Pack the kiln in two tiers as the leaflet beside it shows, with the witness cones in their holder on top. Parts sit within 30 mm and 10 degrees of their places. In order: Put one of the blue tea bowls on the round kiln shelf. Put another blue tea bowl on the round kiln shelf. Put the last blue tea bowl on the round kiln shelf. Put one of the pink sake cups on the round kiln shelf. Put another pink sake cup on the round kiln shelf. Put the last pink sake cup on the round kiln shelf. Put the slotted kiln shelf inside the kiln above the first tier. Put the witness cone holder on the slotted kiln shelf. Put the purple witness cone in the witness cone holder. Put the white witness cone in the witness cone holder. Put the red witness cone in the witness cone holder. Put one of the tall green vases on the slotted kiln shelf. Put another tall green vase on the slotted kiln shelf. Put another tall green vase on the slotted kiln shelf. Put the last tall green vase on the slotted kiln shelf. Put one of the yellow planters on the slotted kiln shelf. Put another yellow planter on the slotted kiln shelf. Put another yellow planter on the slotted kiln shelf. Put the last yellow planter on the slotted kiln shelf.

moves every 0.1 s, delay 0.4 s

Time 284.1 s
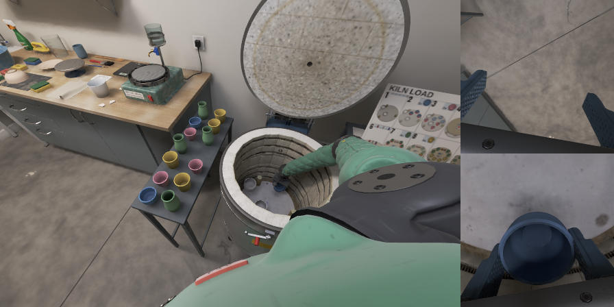C550 R590793412500600499419500558069e611628356 L285555258500600500414500450110e325540145 E470550

hold
hold
R500501499500500501519
hold
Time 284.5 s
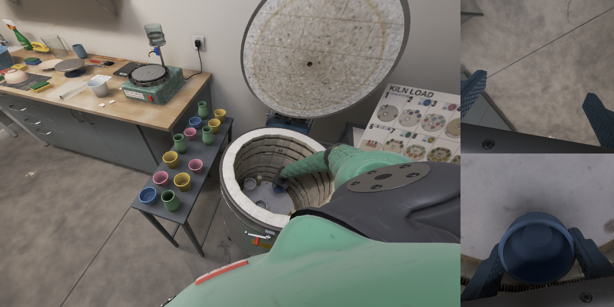C550 R591798412500600500419500558069e609632355 L285555258500600500414500450110e325540145 E470550

hold
hold
R501496500
R501483500
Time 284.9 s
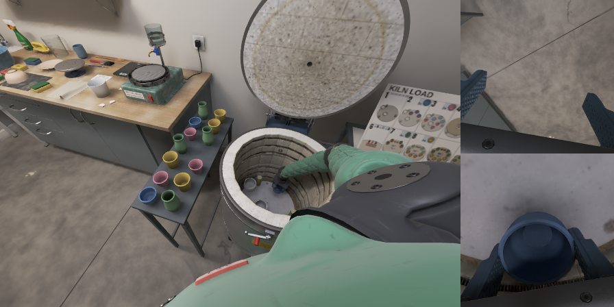C550 R591798412500600500419500558071e609633354 L285555258500600500414500450110e325540145 E470550

R501467501
R501453500e527455518
R500446499e530450516 L502498499
R500442499
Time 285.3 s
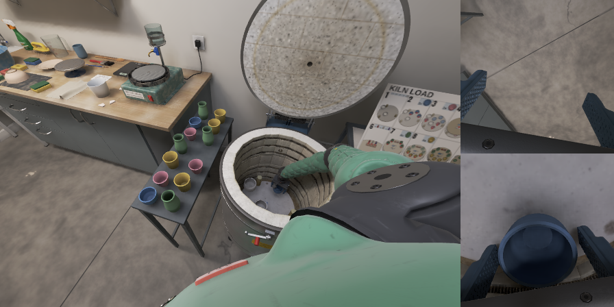C550 R591798412499600500419500558088e610630355 L285555258500600500414500450110e325540145 E470550

R500442498
R499441497
R497441496
R496441495
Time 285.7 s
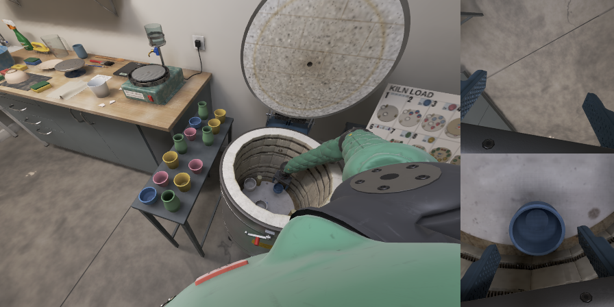C550 R591779412500600501419499558088e624610361 L285555258500600500414500450110e325540144 E470550

R495442494
R493442494
R492441493
R491442492
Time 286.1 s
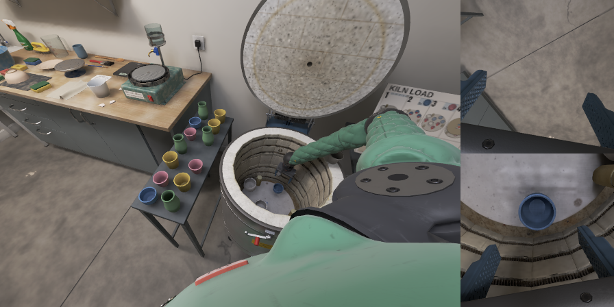C550 R590754411500600501419499558088e638591360 L285555258500600500414500450110e325540145 E470550

R491442492e519469489
R491443492
R491443492
R491443492
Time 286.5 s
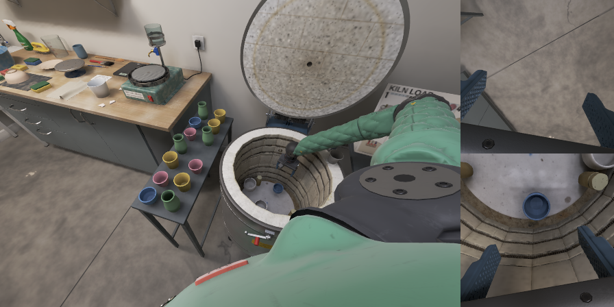C550 R587731408500600501419499558088e649576354 L285555258500600500414500450110e325540145 E470550

R491443492
R490443492
R489443494
R485444496
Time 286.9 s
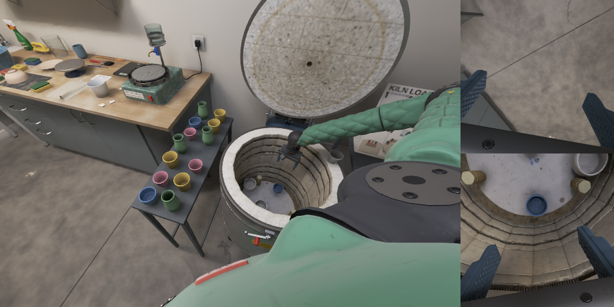C550 R583707405500600501419499558088e657564347 L285555258500600500414500450110e325540145 E470550

R482446497
R476448500
R472451504
R465456508
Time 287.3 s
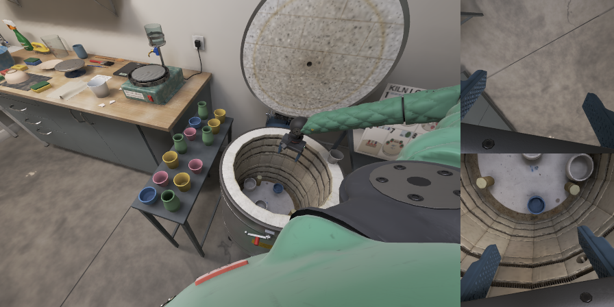C550 R578683403499600501419499558088e664556340 L285555258500600500414500450110e325540145 E470550

R459460511
R455469515
R452475518e470511537
R451483520
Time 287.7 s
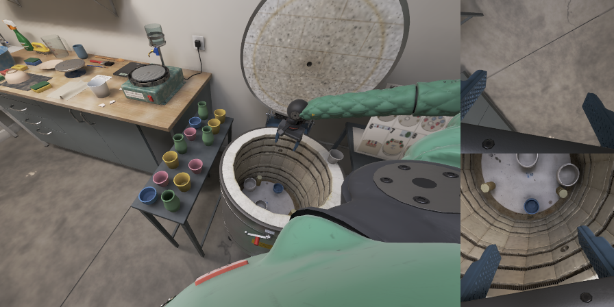C550 R568662404499600500419499558088e663555341 L285555258500600500414500450110e325540145 E470550

R448487523
R449495523
R450499523
R450501524e451515539
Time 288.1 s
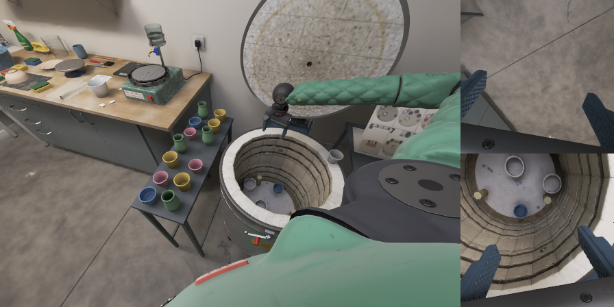C550 R548650410499600500419500558088e653559353 L285555258500600500414500450110e325540145 E470550

R450502525e450512537
R450502525
R450503525
R450503525
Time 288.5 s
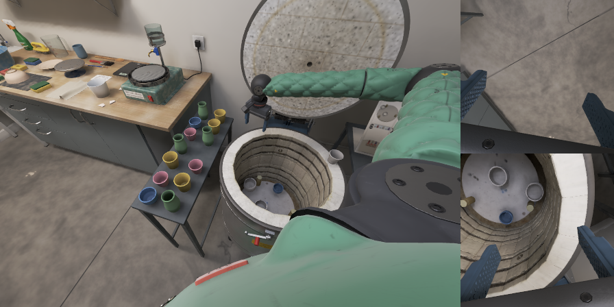C550 R527649420500600500419500558088e636565368 L285555258500600500414500450110e325540144 E470550

R451503525
R450503525
R450503525
R449503525e439508521
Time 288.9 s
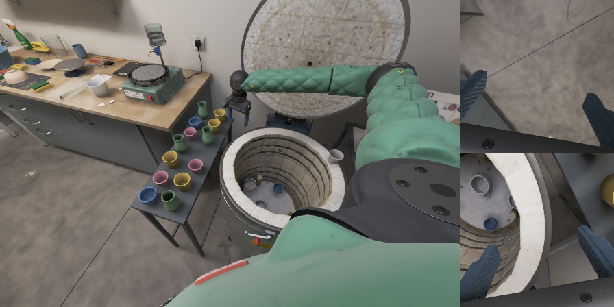C550 R505650430500600499419500558088e617570381 L285555258500600500414500450110e326540144 E470550

R450503525
R451503525
R451503525
R454502524
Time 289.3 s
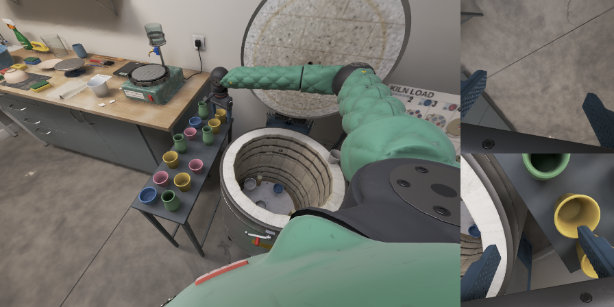C550 R484652441500600499419500558088e595574389 L285555257500600500414500450110e326541144 E470550

R456502523
R464502519
R471501514
R484500508
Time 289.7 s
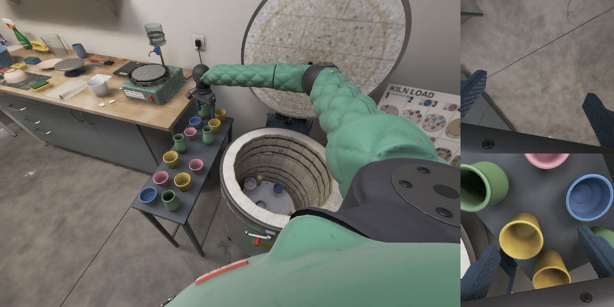C550 R463654451500600499419500558088e572576394 L286555257500600500414500450110e326541144 E470550

hold
hold
hold
hold
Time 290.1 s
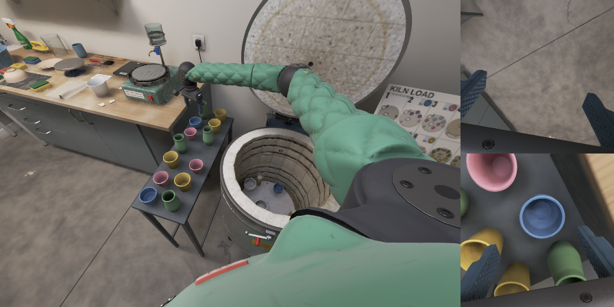C550 R448655459500600499419500558088e557577395 L286555257500600500414500450110e327541144 E470550

R501499500
R501499500
R502499500
hold
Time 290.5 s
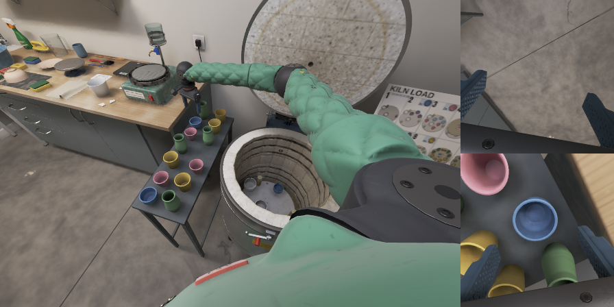C550 R448655459499600500419499558088e556577395 L286555257500600500414500450110e327541144 E470550

hold
hold
hold
R502512499500500500508
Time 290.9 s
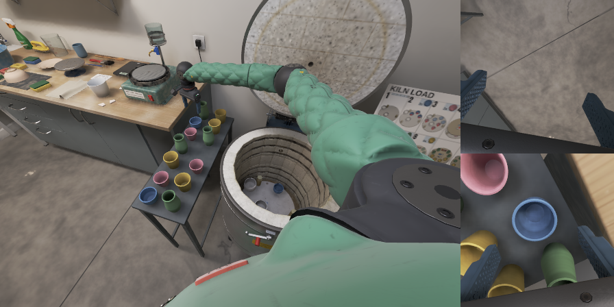C550 R448655459500600500419500558088e557577395 L286555257500600500414500450110e327541144 E470550

R502525499
R503535499
R502535499
R503535498
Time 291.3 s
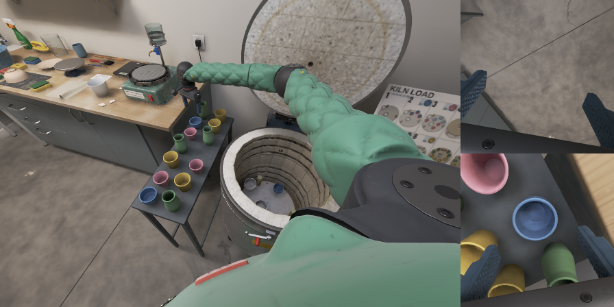C550 R448655459499600500419499558088e556578395 L286555257500600500414500450110e327541144 E470550

R502530499
R503523500
R502518499
R501509499
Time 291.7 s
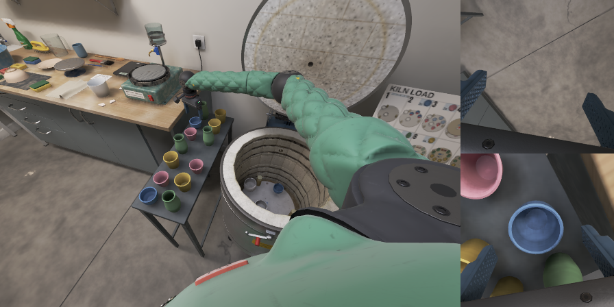C550 R449670459500600500419500558096e554585393 L286555257500600500414500450110e327541144 E470550

R501503499
hold
hold
hold
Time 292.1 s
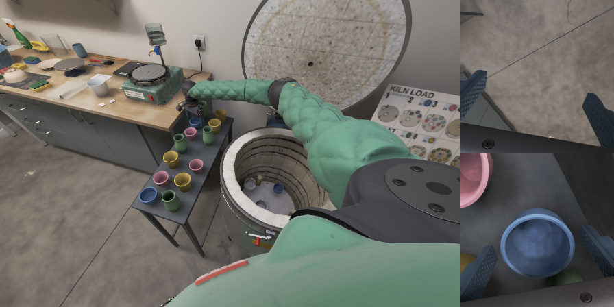C550 R449680459500600500419500558096e552589392 L286555257500600500414500450110e327541144 E470550

hold
R501498499
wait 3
R502498499500500500494
hold
hold
R501499499500500500494
hold
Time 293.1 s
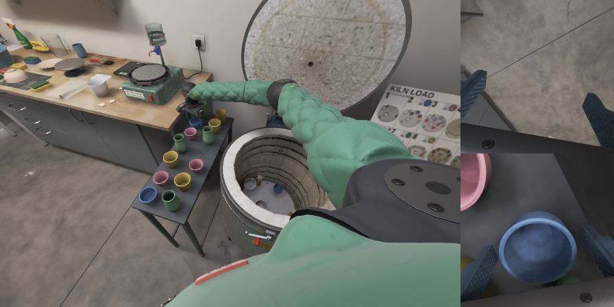C550 R449680459500600500419500558096e552589392 L286555257500600500414500450110e327541144 E470550

R501499500500500500494
hold
R501498499500500500494
R501498499
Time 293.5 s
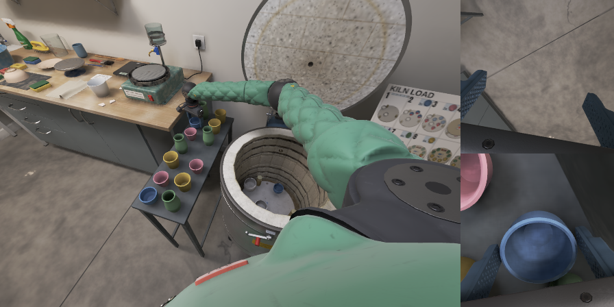C550 R449680459500600500419500558084e552589392 L286555257500600500414500450110e327541144 E470550

R501499499500500500494
hold
R502499500500500500494
R502491499
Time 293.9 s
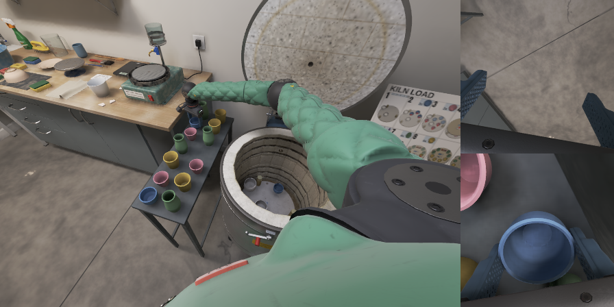C550 R449680459500600500419500558072e552589392 L286555257500600500414500450110e327541144 E470550

R502476499
R504460498
R508449496
R516448492500501500500
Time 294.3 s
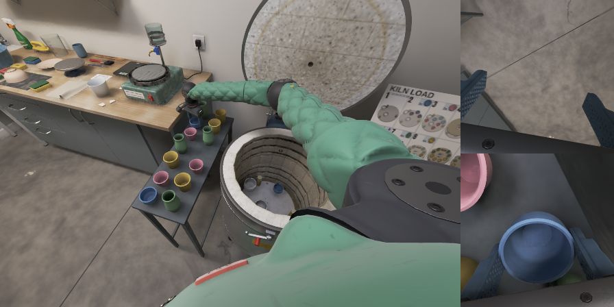C550 R449679459500600500419500558071e552589392 L286555257500600500414500450110e327541144 E470550

R523451487
R533458482499502500500
R540468478499502500500
R546479474499502500500e543490495
